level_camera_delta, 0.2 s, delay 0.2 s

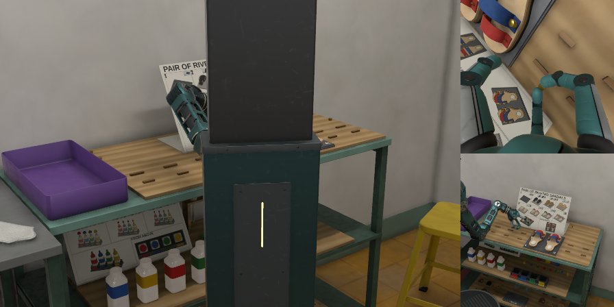R -26 571 1836, 35 87 35, -62 49 -61, 52, tips 0 -73 152, 13 8 138, -13 7 138. Base. Camera 636, 0 32 95, 100 1 0

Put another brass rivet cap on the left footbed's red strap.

R578487556501521498498t500499500i497498499m502499499 B500500500
